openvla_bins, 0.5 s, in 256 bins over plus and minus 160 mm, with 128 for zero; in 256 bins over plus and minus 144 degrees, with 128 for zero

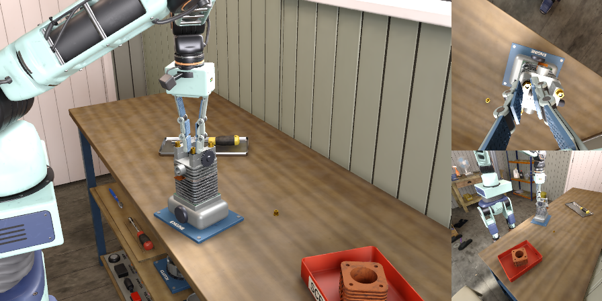R -74 -18 1150, 2 91 41, -96 -10 25, 17. Base. Camera 680, -3 -91 -41

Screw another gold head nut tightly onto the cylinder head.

128 128 128 128 128 128 0 128 128 128
